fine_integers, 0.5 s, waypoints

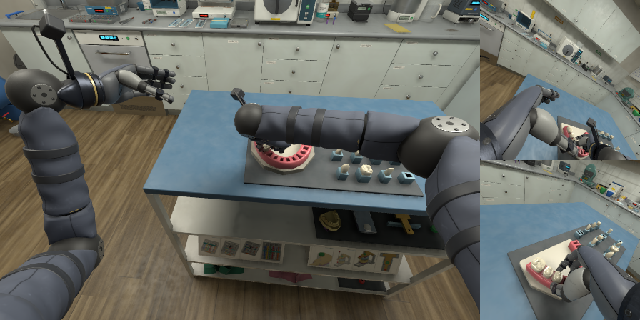R 632 -26 69, 27 17 -95, 54 -84 0, 13, tips 16 27 124, 16 65 126, 7 45 63, -10 42 56, -22 42 51. L 567 210 290, 26 -90 -35, -96 -29 5, 96, tips 15 12 123, 21 -106 124, 4 -106 125, -13 -107 122, -28 -104 102. Camera 130 8 524, 69 7 -72, 10 -100 0
63219,-2644,6868,-28995,-8476,-4676,1259,1579,2708,12432,1561,6460,12581,675,4475,6301,-1025,4164,5627,-2205,4220,5089,56664,21044,28964,17238,-12300,11532,9600,1502,1196,12309,2112,-10563,12425,397,-10617,12530,-1257,-10691,12153,-2815,-10436,10223

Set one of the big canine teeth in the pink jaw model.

63263,-2594,7028,-28997,-8477,-4670,1854,1465,2320,12433,1561,7060,12581,676,4229,7154,-1023,4055,6480,-2207,4071,5539,56648,21051,28968,17245,-12294,11538,9600,1501,1195,12310,2112,-10563,12425,397,-10616,12531,-1257,-10692,12153,-2815,-10436,10223
